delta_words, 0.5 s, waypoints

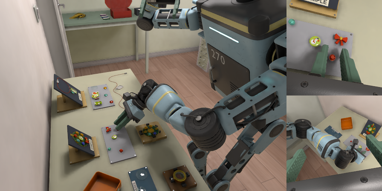R 52 176 786, -21 53 -82, -97 2 26, 110. L -108 594 653, -69 69 -23, -33 -1 94, 23. Camera 1429, 0 56 83, 100 0 0

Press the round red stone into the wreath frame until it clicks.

R right 0 L down 12
